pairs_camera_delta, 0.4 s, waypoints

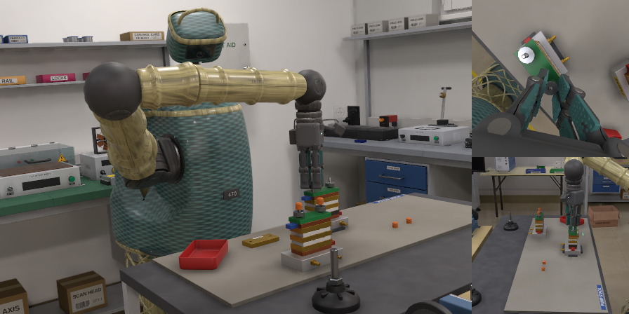R 189 59 1361, 6 99 15, -31 16 -94, 18. Camera 410, -6 -99 -15

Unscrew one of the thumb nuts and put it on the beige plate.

position x=+2 y=-27 z=-4 rotation rx=+0.3 ry=+4.8 rz=+0.7 grip=-18
